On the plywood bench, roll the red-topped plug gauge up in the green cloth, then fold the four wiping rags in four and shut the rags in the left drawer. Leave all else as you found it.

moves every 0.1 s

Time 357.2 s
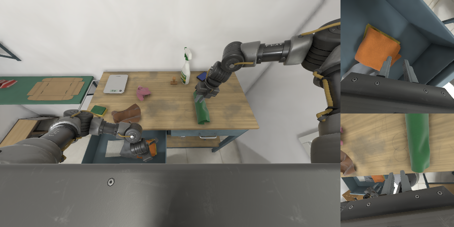C559 R541634354476597502597524505018e605539325 L465699291508600502539499408038e402607305 E500559

L504500501502519497500
L504500500501520496500e495493504
L503500500500520496500
L504500500499520496505
L504501499499519495500
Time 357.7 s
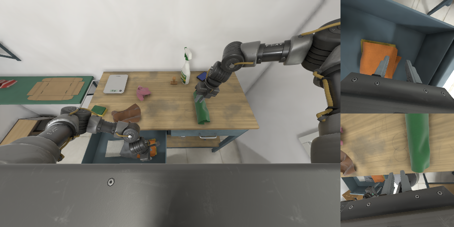C559 R541634354476597502597524505018e605539325 L467699291514599499509498400044e400605306 E500559

L504501500499520495500
L503501500500520495500
L503501500500520496505
L502501499500519496500
L503501499499519496500e502494506
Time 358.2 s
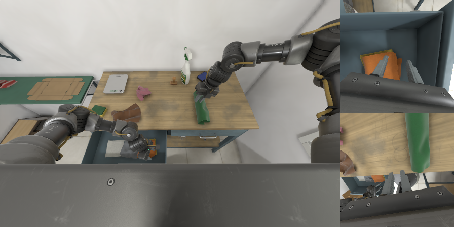C559 R541634354476597502597524505018e605539325 L469700291521597492471498404049e399603307 E500559

L503502499499519496500
L503502499499520495505
L503503499500520495500
L502503499500520496500
L503504499500519496500
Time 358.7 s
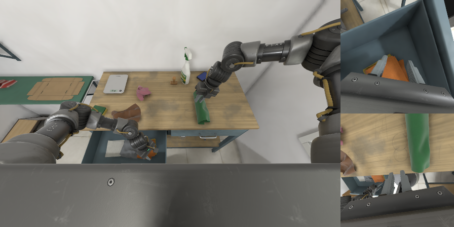C559 R541634354476597502597524505018e605539325 L470701290524596483440501420054e401601310 E500559

L503504499499518496509
L502506499499515496500e509497505
L501507500500512497500e509499504
L501511499
L500514499500502500500
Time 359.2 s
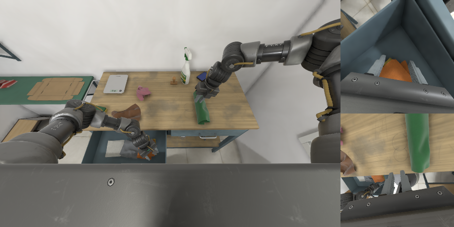C559 R541634354476597502597524505018e605539325 L471705290524594478425504434063e405601311 E500559

L499515499
L500515500
L500512500
L500508500
hold
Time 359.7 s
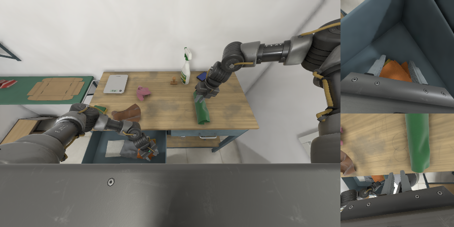C559 R541634354476597502597524505018e605539325 L471711290524595478425503434063e407604309 E500559

L500501500
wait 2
L500500501500500500505
L500501501
L500503502
L500504502
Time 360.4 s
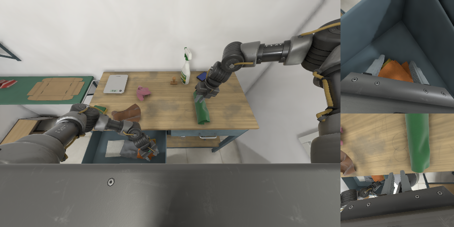C559 R541634354476597502597524505018e605539325 L471712291524595478425503434068e407605309 E500559

L500505502
L500505501
L500505500
L500505500
L500505500
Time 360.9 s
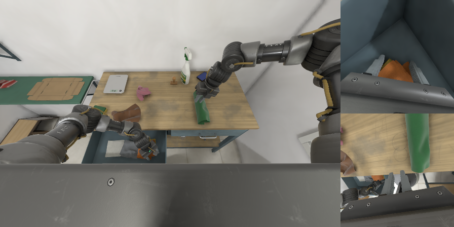C559 R541634354476597502597524505018e605539325 L471714291524595478425503434068e408606308 E500559

L500505500
L501504500
L501503500
L500500500
hold
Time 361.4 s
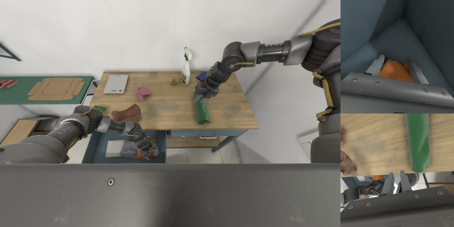C559 R541634354476597502597524505018e605539325 L471716291524595477425503434068e409607308 E500559

hold
hold
hold
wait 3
L500501500500500500491
hold
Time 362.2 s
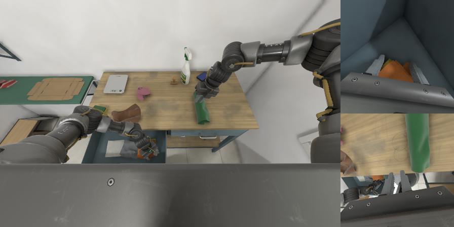C559 R541634354476597502597524505018e605539325 L471716291524595478425503434061e409607308 E500559

hold
hold
L500500500500500499492
hold
L500500500500500500492
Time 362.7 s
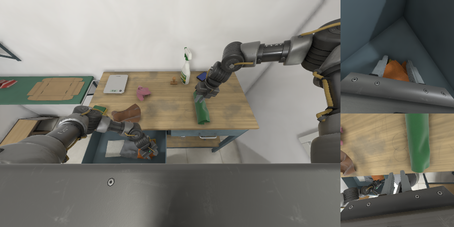C559 R541634354476597502597524505018e605539325 L471716291524594477425503434044e409607308 E500559

L500501500
hold
hold
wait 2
L501501500501500500490
hold
